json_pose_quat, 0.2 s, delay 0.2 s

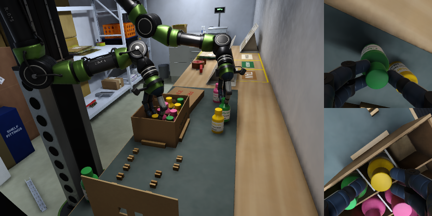R 463 -80 131, 1 -3 -100, -87 50 -2, 31, tips 0 -24 146, 12 24 147, -12 23 147. L 707 121 125, 6 -16 -99, 32 -93 17, 20, tips 0 18 145, 12 -18 147, -12 -18 147. Base. Camera 734 -699 496, -33 83 -45, 94 33 -7
{"right": {"position": [0.463, -0.080, 0.131], "rotation": [0.004, 0.501, -0.866, 0.015], "gripper": 0.031, "thumb": [0.000, -0.024, 0.146], "index": [0.012, 0.024, 0.147], "middle": [-0.012, 0.023, 0.147]}, "left": {"position": [0.707, 0.121, 0.125], "rotation": [0.084, 0.982, 0.166, 0.016], "gripper": 0.020, "thumb": [0.000, 0.018, 0.145], "index": [0.012, -0.018, 0.147], "middle": [-0.012, -0.018, 0.147]}, "base": [0.000, 0.000, 0.000]}

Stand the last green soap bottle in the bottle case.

{"right": {"position": [0.443, -0.155, 0.165], "rotation": [0.005, 0.379, -0.925, 0.032], "index": [0.012, 0.024, 0.146], "middle": [-0.012, 0.024, 0.147]}, "left": {"position": [0.660, 0.090, 0.224], "rotation": [0.081, 0.995, 0.057, 0.008], "gripper": 0.005, "thumb": [0.000, 0.004, 0.139], "index": [0.012, -0.003, 0.142], "middle": [-0.012, -0.005, 0.142]}}
